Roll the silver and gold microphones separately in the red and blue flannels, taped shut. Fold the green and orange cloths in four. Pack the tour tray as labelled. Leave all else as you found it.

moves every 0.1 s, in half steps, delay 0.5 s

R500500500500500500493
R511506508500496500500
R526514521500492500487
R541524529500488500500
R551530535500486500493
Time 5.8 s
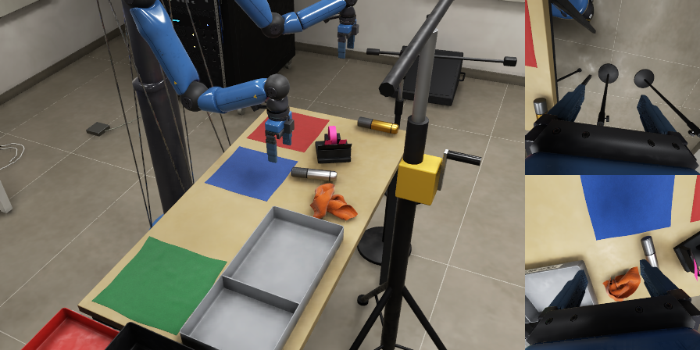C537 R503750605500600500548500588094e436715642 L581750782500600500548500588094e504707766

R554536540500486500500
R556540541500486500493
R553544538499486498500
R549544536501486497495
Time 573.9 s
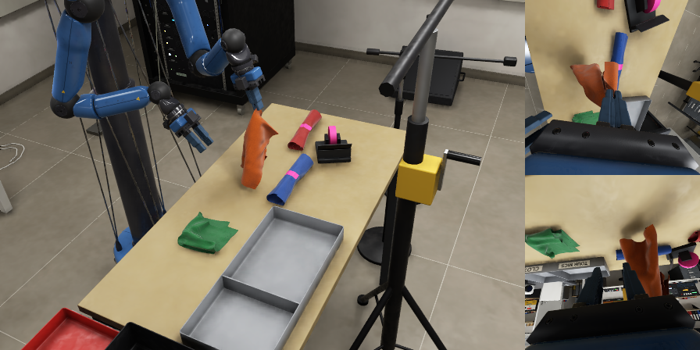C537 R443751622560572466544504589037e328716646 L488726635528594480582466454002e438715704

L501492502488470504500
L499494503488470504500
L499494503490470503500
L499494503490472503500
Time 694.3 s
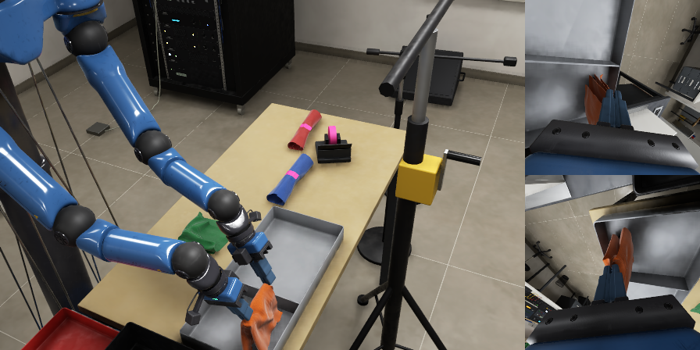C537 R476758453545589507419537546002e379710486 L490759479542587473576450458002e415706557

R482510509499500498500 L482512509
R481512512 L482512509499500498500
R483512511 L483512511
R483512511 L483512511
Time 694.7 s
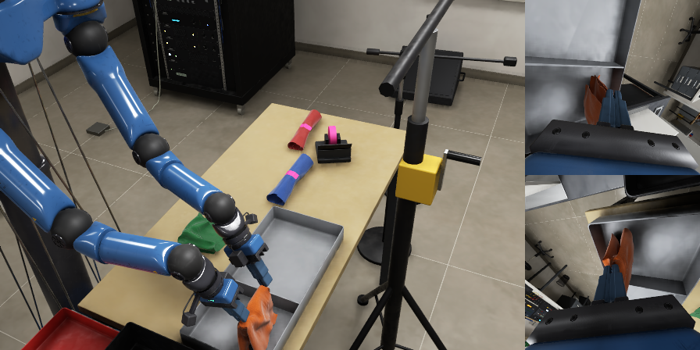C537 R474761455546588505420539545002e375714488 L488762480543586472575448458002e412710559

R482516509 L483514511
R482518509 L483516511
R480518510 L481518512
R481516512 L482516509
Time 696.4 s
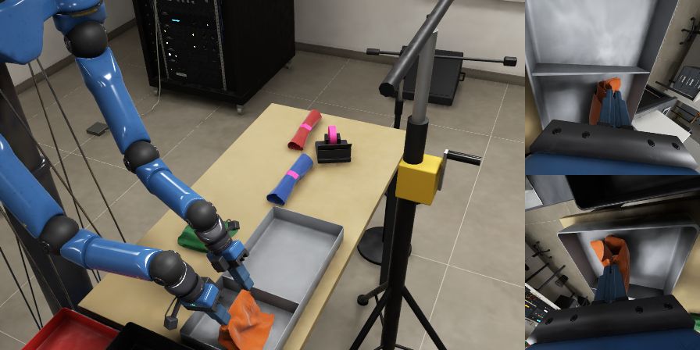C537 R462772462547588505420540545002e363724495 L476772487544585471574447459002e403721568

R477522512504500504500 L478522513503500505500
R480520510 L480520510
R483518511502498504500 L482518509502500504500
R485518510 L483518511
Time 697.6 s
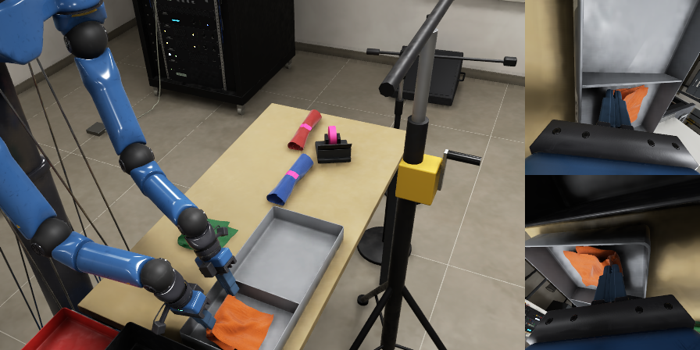C537 R451784468541591509418533546002e355729498 L465784493538589474578454456002e397726574

R498508501 L497508504
R499504503501500502500 L499506503501500502500
L500502500
hold
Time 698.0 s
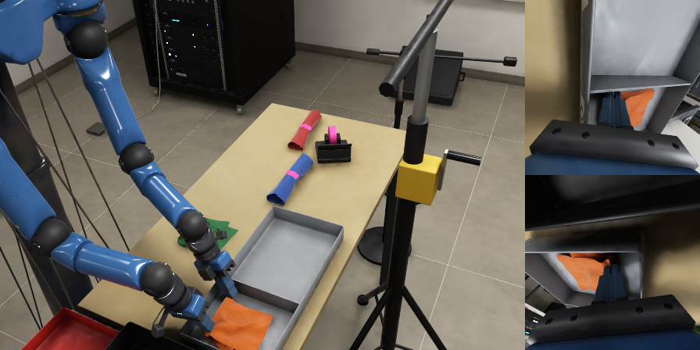C537 R450787468540591510417532547002e355729499 L464788494537590475578456456002e397726574

hold
hold
hold
L500498500
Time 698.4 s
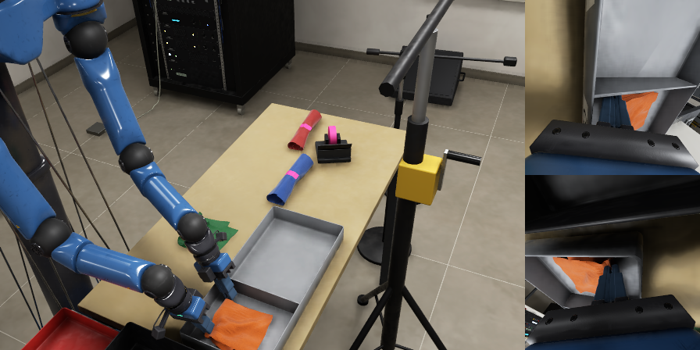C537 R450789469540591510417531547002e355729499 L463790494536590475578456456002e397726574

hold
L500498500
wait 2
R498500501502500504500 L498500501502500504500
R496500502504500509500 L496500502506500508500
R495500503506500513500 L495500503508500512500
R495500503507500514500 L495500503507500514500
R495502503508500516500 L495500503507498514500
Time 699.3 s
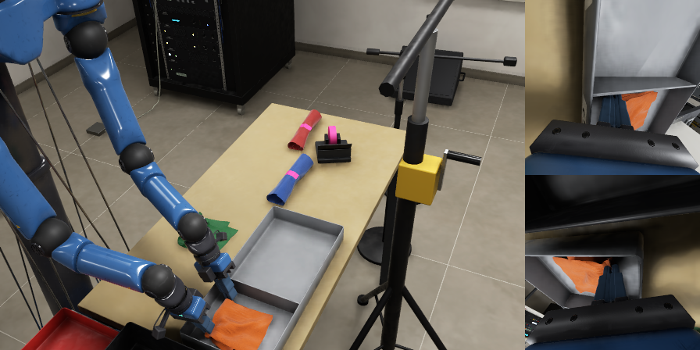C537 R450789469539591510417531547002e355729499 L463789494536590475578456456002e397726574

R493500504508500516500 L495500503508500516500
R491500504507500514500 L494500505508500516500
R493500504509500513500 L492500506509500513500
R493502504509500513500 L491502504509500513500
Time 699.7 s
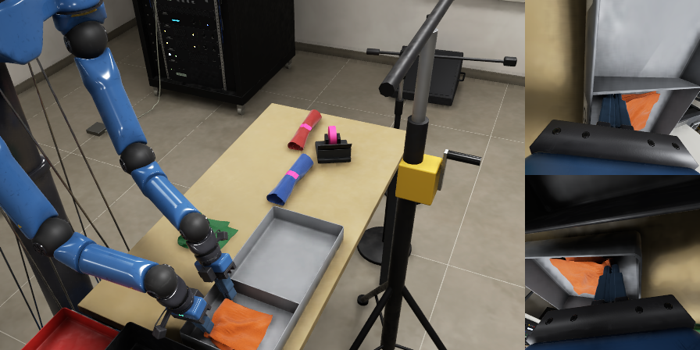C537 R449789469534593513416525548002e358728497 L463789494531593479581462454002e399725572

R491502504507500514500 L493500504507500514500
R493502504506500513500 L493500504505500511500
R493502504504500509500 L495500503504500509500
R495500503503500505500 L496500502
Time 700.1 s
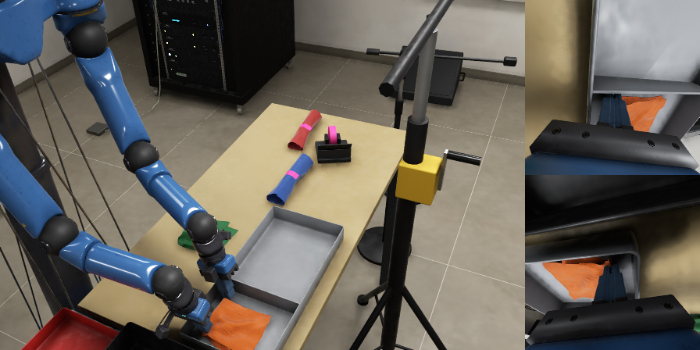C537 R448789470525595517414513549002e363725495 L462789495522596483584473453002e403721568

hold
hold
R500502500
hold
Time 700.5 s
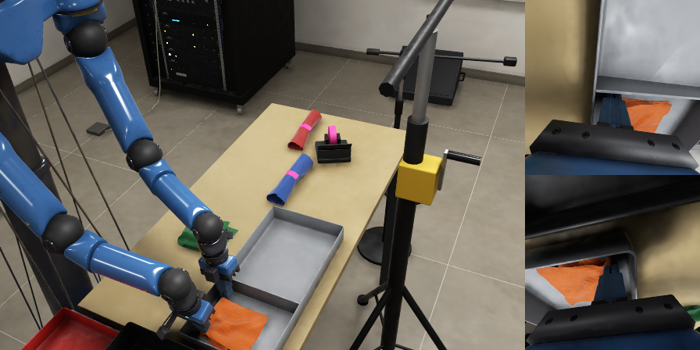C537 R446789471514596524413501549002e367721492 L460790496511599490586485451002e406718565

hold
hold
hold
L500502500
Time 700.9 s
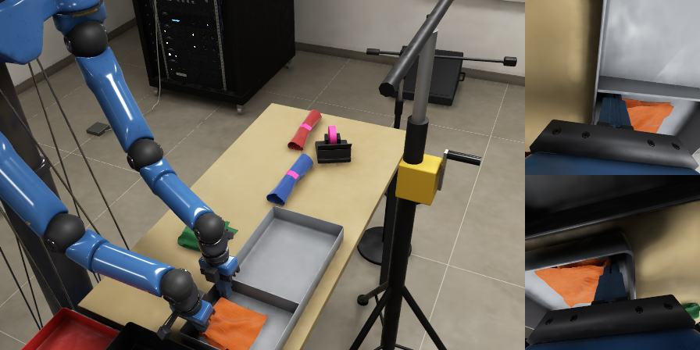C537 R445789471512596525413498549002e368721492 L459790496509599491586488451002e407717564

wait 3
R500502500500500500510 L501498502500500500510
R500502500500500500505 L500498500500500500505
R500502500500500500507 L500500500500500500507
L502500499
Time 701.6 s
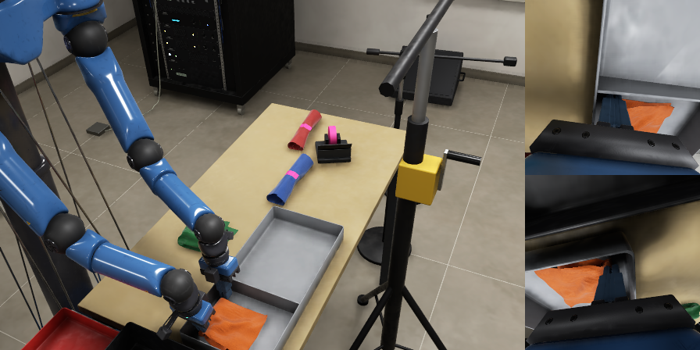C537 R446789471512596525413498549002e368720492 L459790496509599491586488451002e407717564

hold
hold
hold
hold
R500498500500500500504 L500500500500500500504
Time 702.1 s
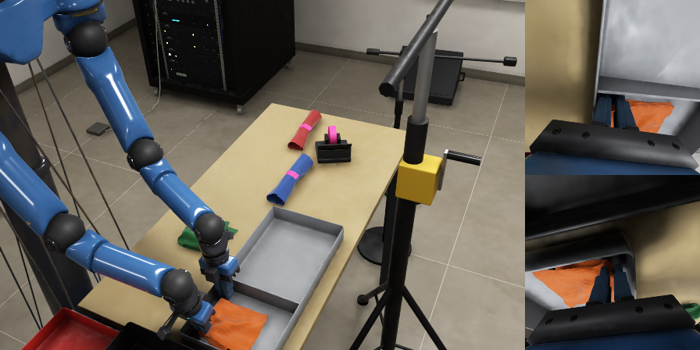C537 R445790471512596525413498549012e368720492 L459790496509599490586488451012e407717564

hold
R500500500500500500504 L500500500500500500504
hold
L498498501
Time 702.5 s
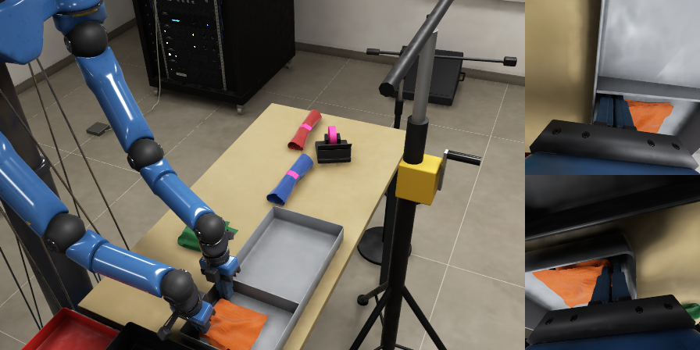C537 R446790471512596525413498549007e368720492 L460790496509599491586488451007e407717564

R501498502
L498498501
R498496501
R497492499 L500494500
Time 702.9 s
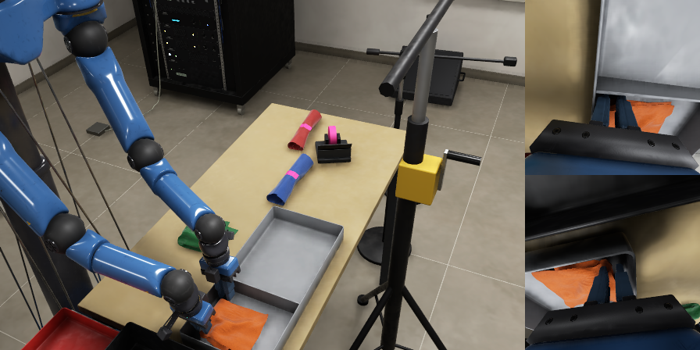C537 R446790471512596525413498549015e368720492 L460790496509599491586488451015e407717564

R497488499 L499486498
R497480499499500498500 L497478499
R497472499 L497470499
R497466499499500498500 L497466499499500498500
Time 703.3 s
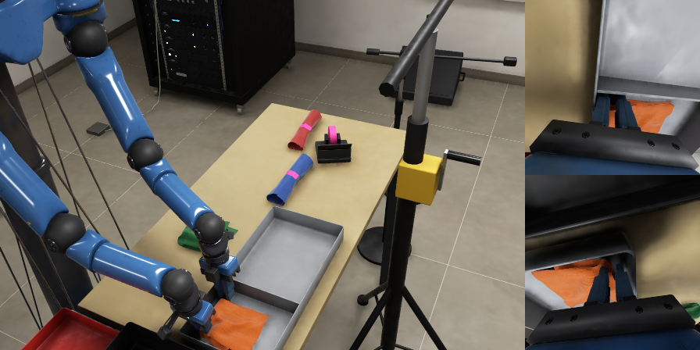C537 R446789471512596525413498549015e368720492 L460790496509599491586488451015e407717564

R497462499 L497464499
R496462500499500498500 L496462500498500496500
R496460502498500496500 L494460501
R496458504497500495503 L493458504498500496503
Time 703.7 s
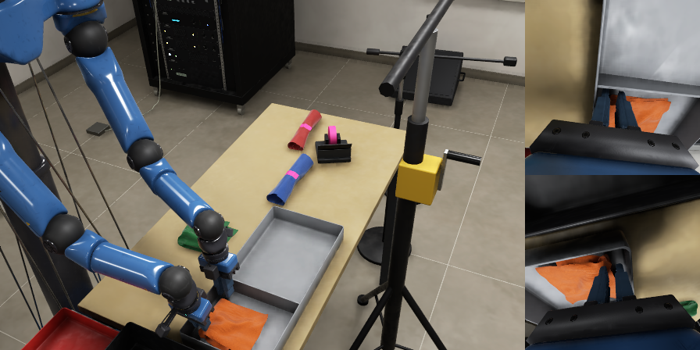C537 R445787471512596524413499549015e367721492 L459787496509599491586488451015e406717565

R494454505496500493500 L494454505496500493500
R490454507496498493505 L492454506496500493505
R490456507496498493500 L492456506496500493500
R494462505497500495500 L492462506496500493500
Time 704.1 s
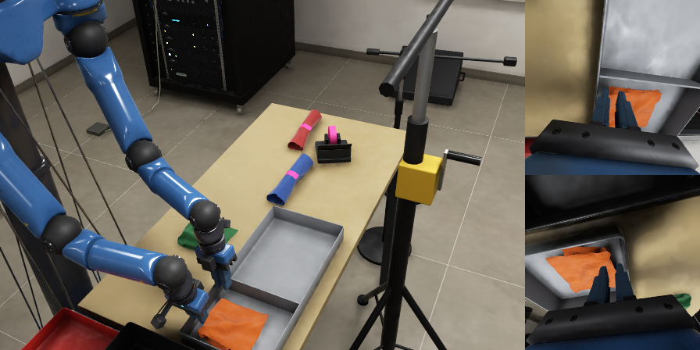C537 R444778470514596523413501549015e365723493 L459778496511599489586485452015e405719566

R494470505497500495500 L493470504497500495500
R496478502 L496480502498500496500
L498492501
R500498500
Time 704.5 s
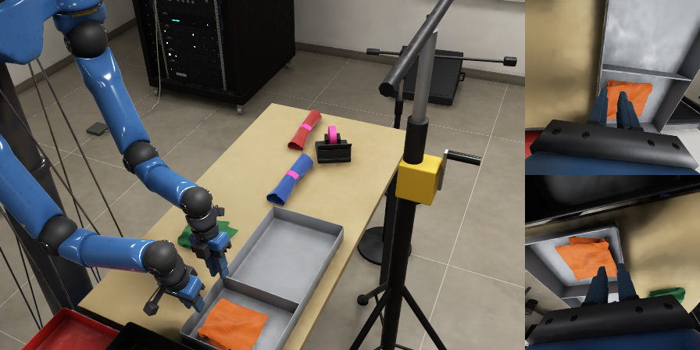C537 R443767472519596521413507549020e362725495 L457768497516598487585480452020e402722569

hold
hold
R496502511500500500503 L496500511501500502504
R491502522498500501504 L493500521501500502505
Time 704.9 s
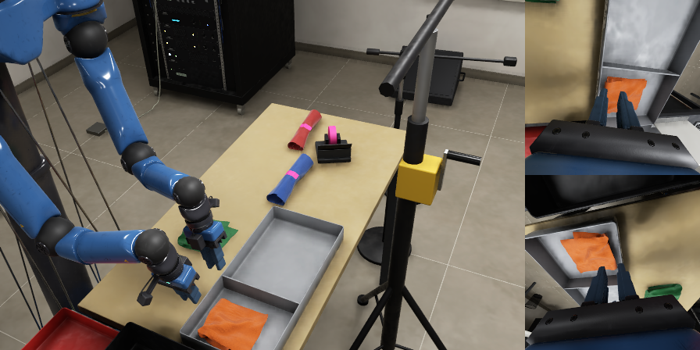C537 R442762472522596519413511549020e360726496 L456762498519597485584476452020e400724570

R488502530 L488502530
R488502535497500499505 L488502535499500503507
R487504540497502499500 L487504540500500504500
R486506543496502502500 L485506541502500504500
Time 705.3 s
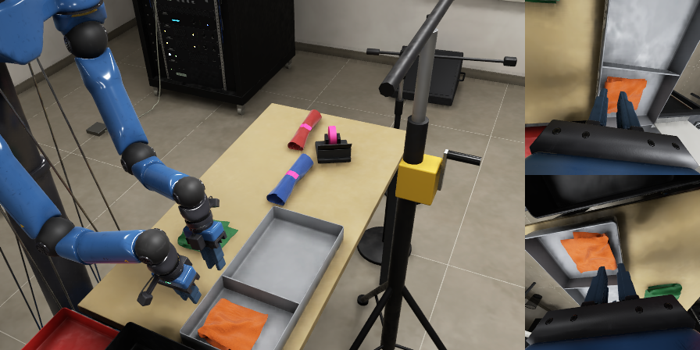C537 R442762472522596519413510549020e360726496 L456762498519597485585476452020e400724570

R486506547496500502500 L484506544502500504500
R485506550497500499503 L484506548502500504504
R483508551498500501500 L483508551501500506500
R484508553496500502500 L481508552501500506500
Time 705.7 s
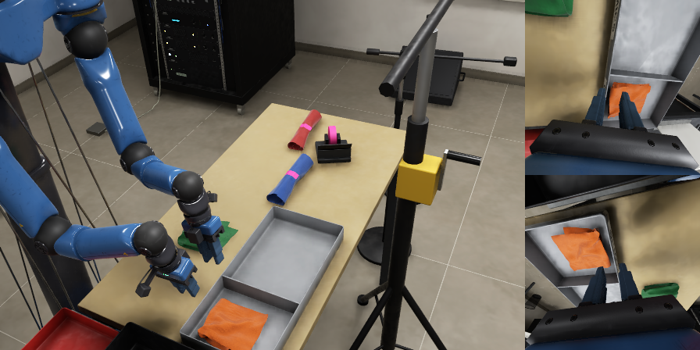C537 R440762479522596518413511548025e357729500 L454763504518597485585477452027e398727575

R485508555 L483506551502500504500
R485510555498500501500 L484508553502500504503
R484508553498500501500 L485508550503500505500
R486508552496500502503 L485508550503500505500
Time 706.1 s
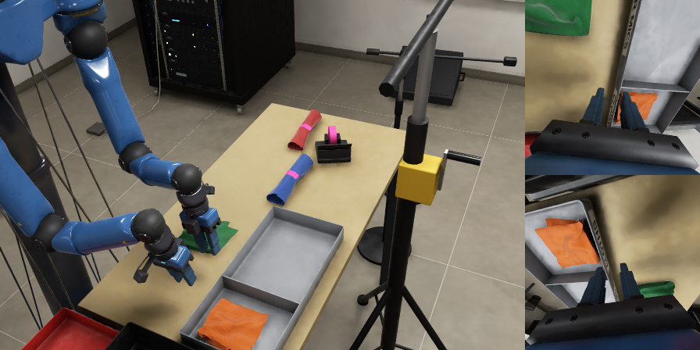C537 R436764490522596515414512549028e352732505 L450764515515598486586480452031e394730582

R487510549 L486508547501502506500
R488510548498500501505 L488510547501500506503
R490510547 L489510546502500504500
R490510547499500503500 L489510546502500504500
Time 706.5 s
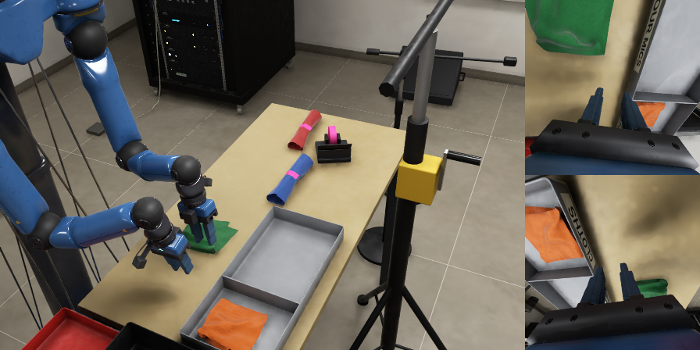C537 R433766501521597513414512549028e347734510 L447766525512598487586483452034e390734590

R490512547 L489512546503500505500
R489514550499500503500 L490514547503500505500
R491516554 L489516550504500507500
R491518554499500503503 L490516552504500507503
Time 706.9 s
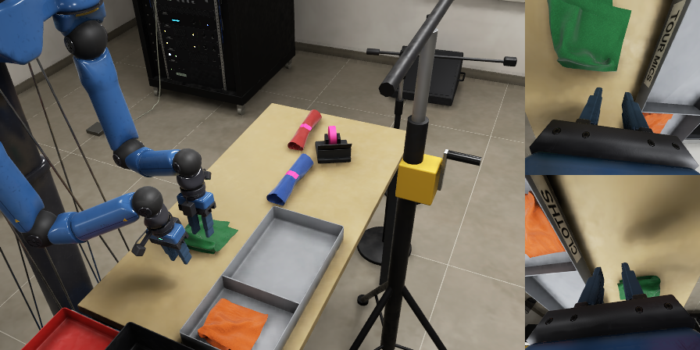C537 R430768512520597510414513549033e343735514 L444768536507599487587488451037e386736597

R491518554 L490518552503500505500
R491516554498500501500 L490518552503500505504
R490518552499500503500 L489518550504500507500
R492518551499500503500 L491518549504500507500
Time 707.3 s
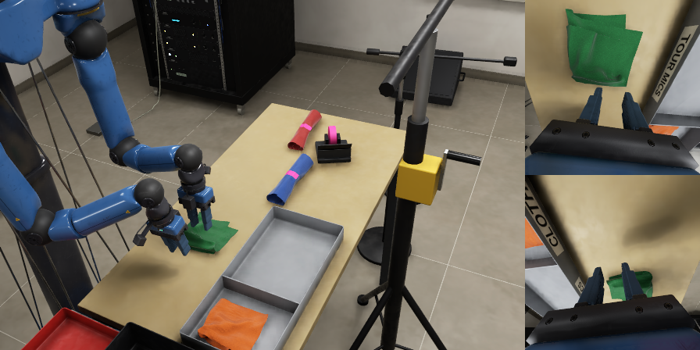C537 R428771523518598509413512549033e340736516 L441771546504599489587491451037e381737602

R496516549 L492518547503500505500
R494516546499500503500 L493518544504500504503
R494516541 L494516541504500504500
R496516540501500502504 L492516538503500505500
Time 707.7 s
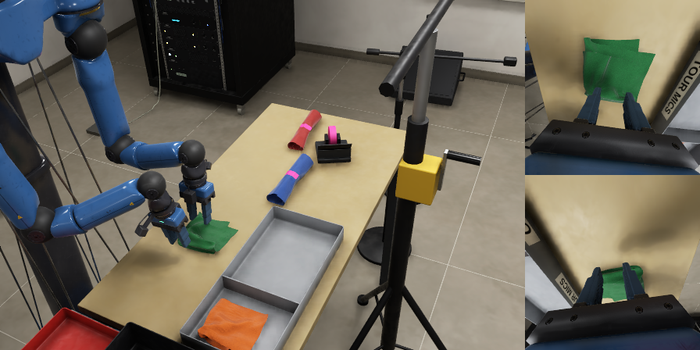C537 R426775537517598508413511549036e339736519 L439775560498600491587498451041e377738607

R496514536 L494514532502500504500
R495510530498500501500 L496512529502500504500
R496508524498500501500 L496510524502500504500
R500506518 L497506517
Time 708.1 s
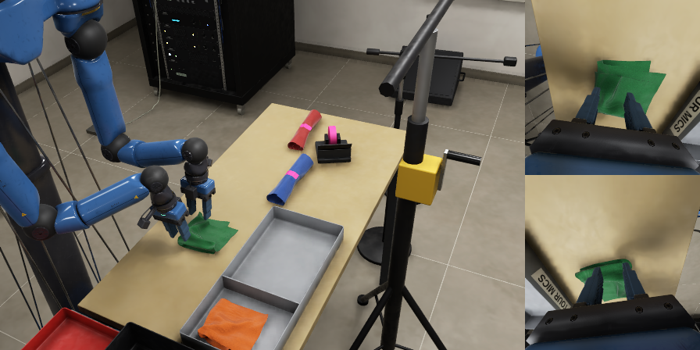C537 R424779547515599507413510549036e340736522 L437779570494600494587503451044e373738610

R500504509 L498504510503500501500
hold
L499498498500500500500
hold
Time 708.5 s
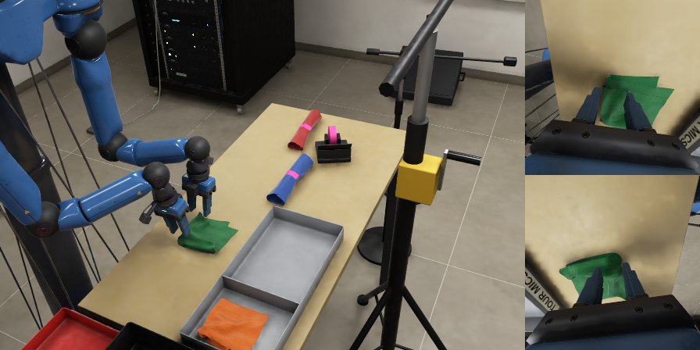C537 R423782555514599506413509549041e341735524 L436782577490599495587506451044e370738612

L500500500
hold
hold
hold
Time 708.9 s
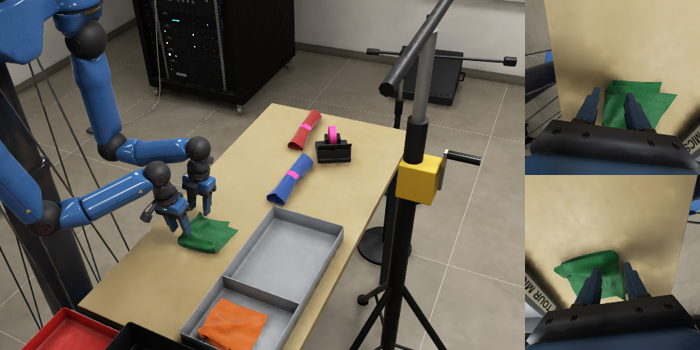C537 R424783556514599506413509549040e341735524 L436783579489599496587507451044e369738612

R498510501 L501510502501500502500
R498522501500500500497 L501520502502500504500
R498528501 L501524502502500504500
R500526500 L501524502502500504500
R500520500 L501520502
R500516500 L500514500503500501500
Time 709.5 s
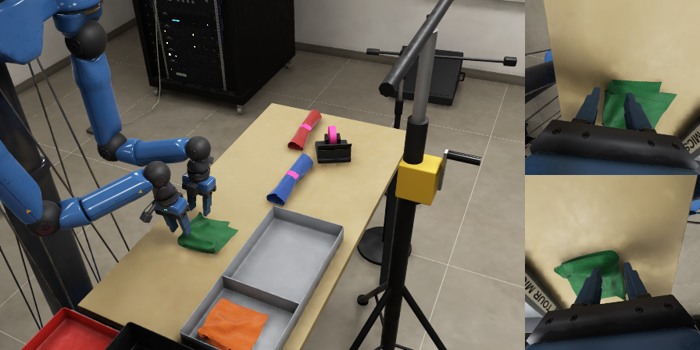C537 R424783556514599506413509549040e341735524 L436783579489599496587507451044e369738612

R500512500 L500510500503500501500
R500510500 L500510500501500502500
R500508500 L500506500
L500504500
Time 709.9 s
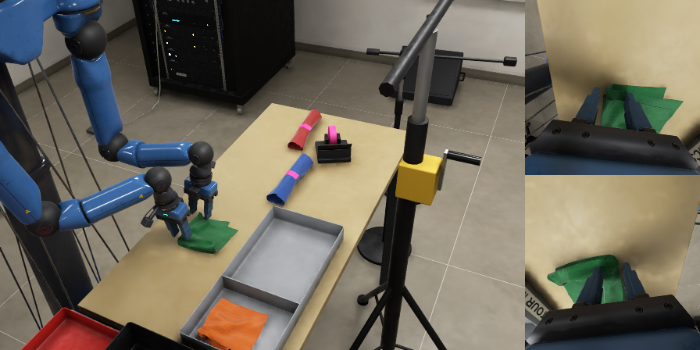C537 R423789556514599506413509549037e341735524 L436788579487599497587510451044e370738611

R500502500
L500500500500500500503
L500500500500500500503
L500500500500500500503
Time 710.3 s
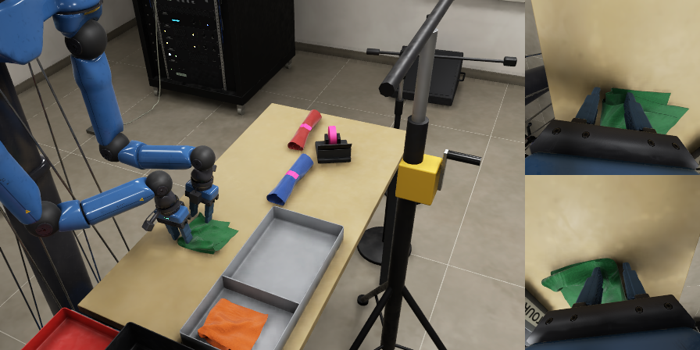C537 R423791556514599506413509549037e341735524 L436791579486599498587512451044e371738611

hold
hold
hold
hold
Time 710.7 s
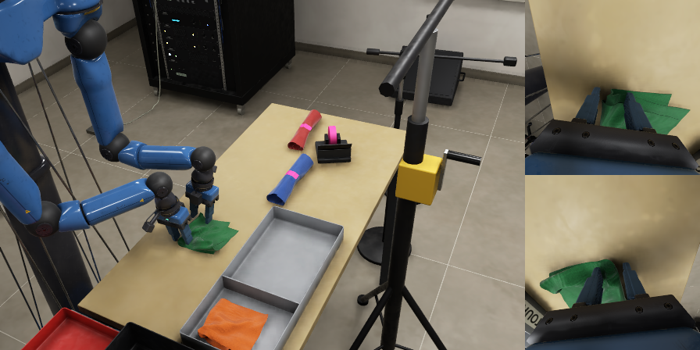C537 R423793556514599506413509549037e341735524 L436792579485599498587512451044e371738611

hold
R500500500500500500497 L500500500500500500494
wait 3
R498500501500500500495 L498500501500500500495
hold
R498500501500500500496 L496502502500500500494
hold
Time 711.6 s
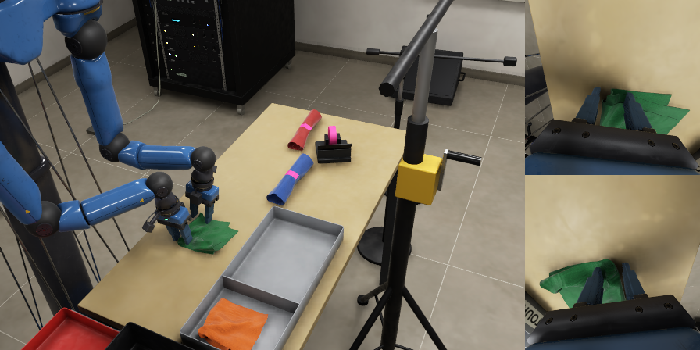C537 R423793556514599506413509549034e341735524 L436792579485599498587512451041e371738611

R498500501500500500496 L496500502501500502495
L496500502
R498500501500500500496 L496500502500500500495
L496502502
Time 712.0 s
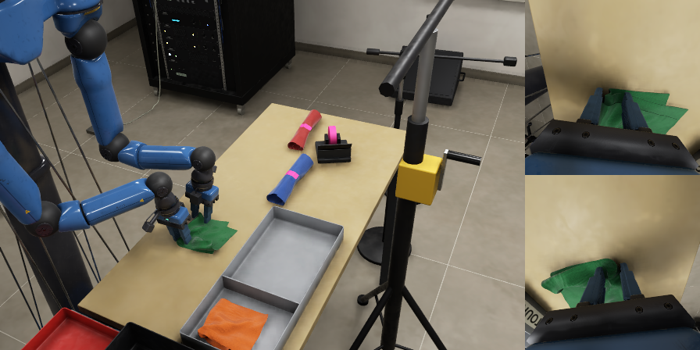C537 R423793557514599506413509549030e340736524 L436792579485599498587512451036e371738611

L496502502
L496500502
hold
hold
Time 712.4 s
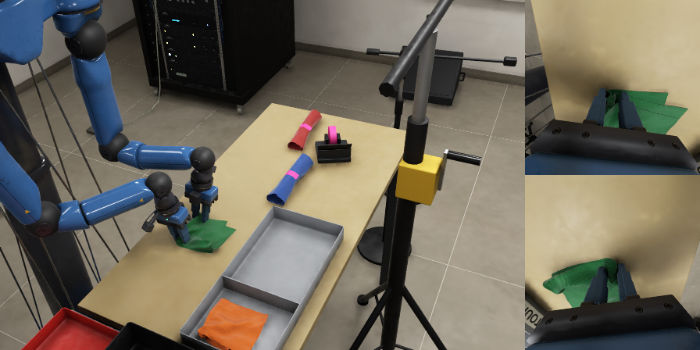C537 R423792557514599506413509549018e340736524 L435792580485599498586513451021e371738611

hold
R498500501501500502496 L498498501500500496500
R498500501501500502491 L498494501500500491508
R500500500500500500491 L499492498498500492500
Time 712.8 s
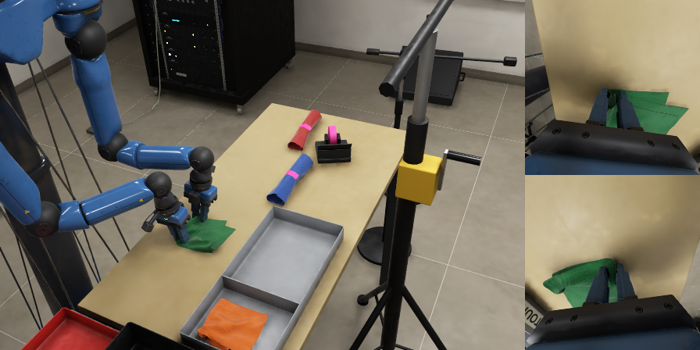C537 R423792557514599506413509549018e340736524 L435792580485599498587512451020e370738612

R500500500500500500491 L501494497496500493517
R500500500500500500493 L501498497496500493500
R499502498500500500495 L504500494497500495500
R499502498500500500495 L507500492
L507502492
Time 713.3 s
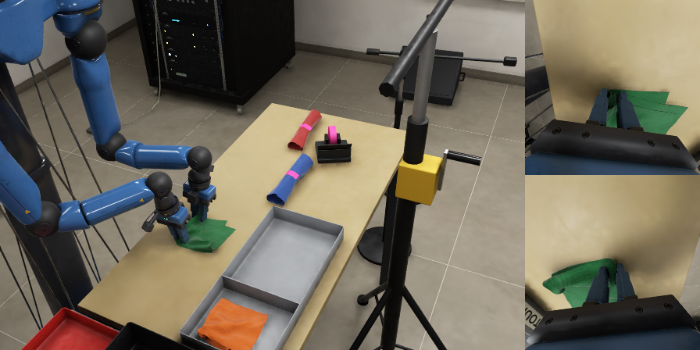C537 R423792557513599507413508549018e340736524 L434792580488599498587509451020e368738613

L504504496
L501504497
R498502501500500500490 L500504500
L500504500
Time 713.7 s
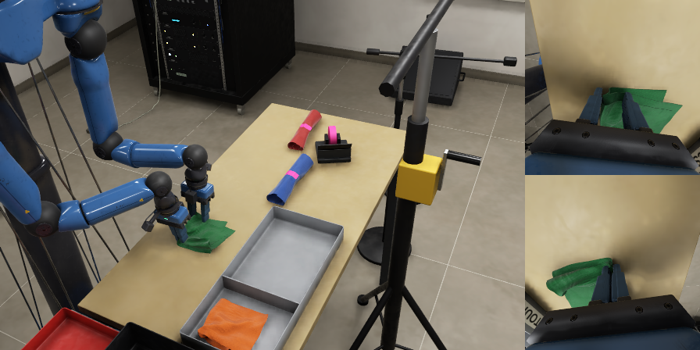C537 R423792557514599507413509549007e340736524 L435791579493600496587504451037e366738614

hold
hold
L500500500
hold
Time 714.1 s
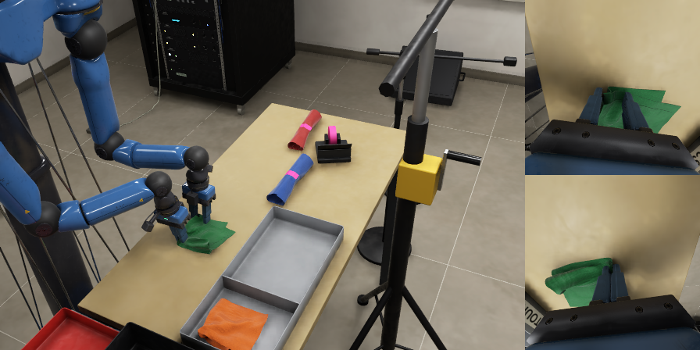C537 R423792557514599507413509549005e340736524 L436792578493600496587504451037e367738613

hold
L500500500501500502494
R499502498 L500500500502500504490
L498500501
L496502502500500500492
L495500503
L495500503500500500495
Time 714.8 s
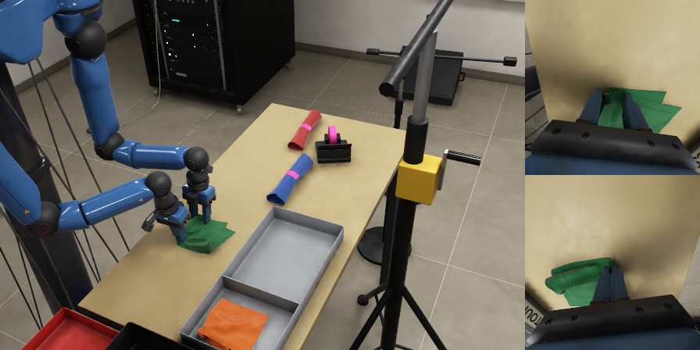C537 R423792557514599507413509549004e340736524 L436792578493600496587504451037e367738613

L495500503
L496500502500500500496
L496500502
L496498502500500500493
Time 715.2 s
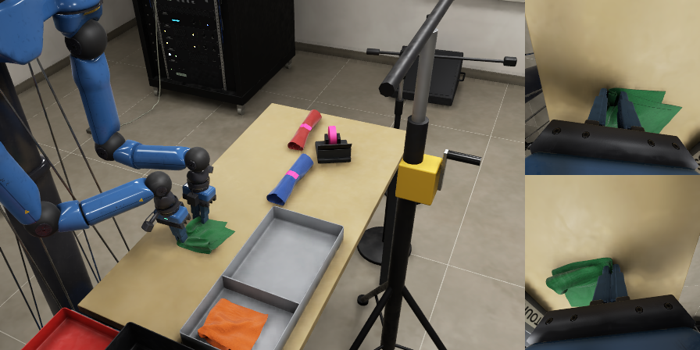C537 R423792557514599507413509548004e340736524 L435792578492600496587505451022e367738613

L496498502500500500493
L496498502500500500494
L496500502500500500494
L496500502500500500494
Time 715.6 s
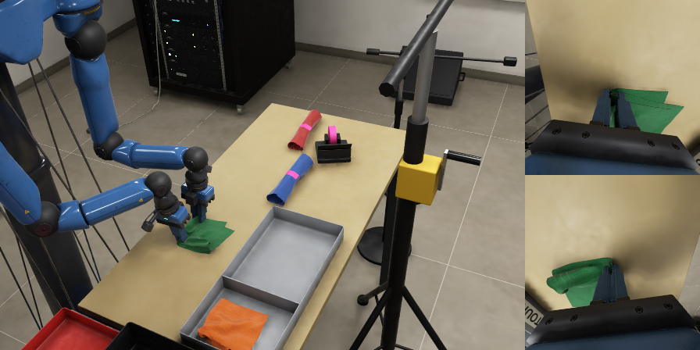C537 R423792557514599507413509549004e340736524 L434792579492600496587505451014e366738613

hold
hold
L500498500
hold
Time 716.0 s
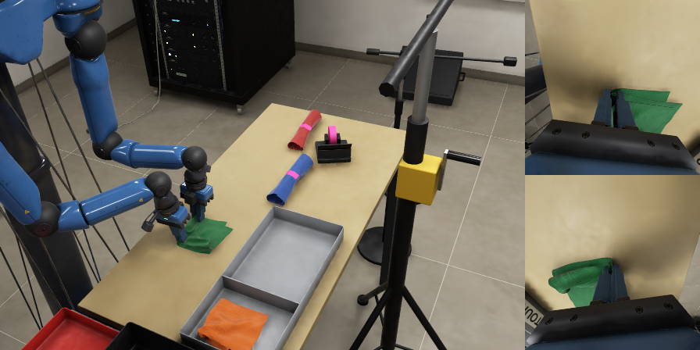C537 R423792557514599507413509548004e340736524 L434792579492600496587505451011e365738614

hold
hold
R500498500 L500496500
R500494500 L500492500499500498500
R499492498499502498500 L502490499498500496500
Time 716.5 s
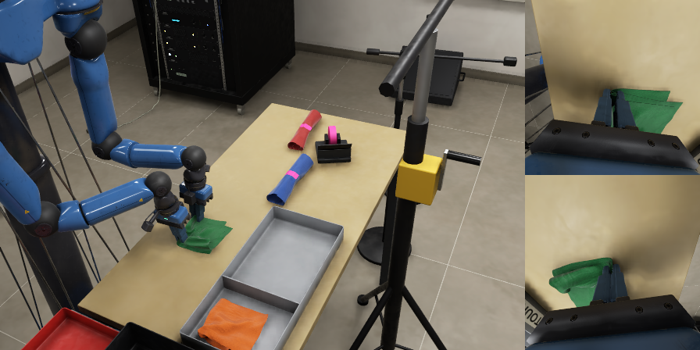C537 R423792557514599507413509548004e340736524 L433792580492600496587505451011e365738614

R499490498498502496500 L502490499497500495500
R500488500496500497500 L502486499497500495500
R502486499496498497500 L504484498496500493500
R505482497498500496500 L505484497496500493500
R505482497497500495500 L507482496496500493500
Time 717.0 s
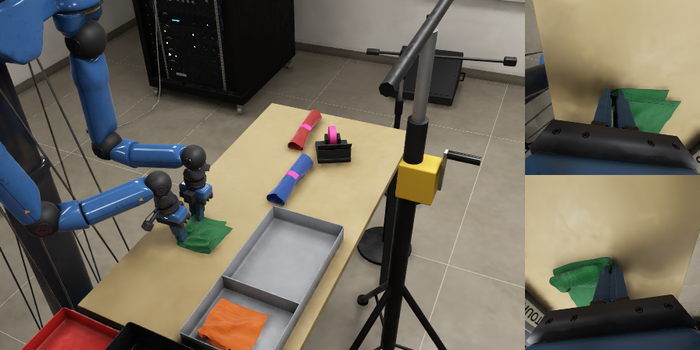C537 R423791557514599507413509549004e340736524 L433791579493600496587504451011e364738614

R505484497497500495500 L507482496496500491500
R505484497498500496500 L505484497496500491500
R504486496498500496500 L504488498496500493500
R504490498498500496500 L504490498
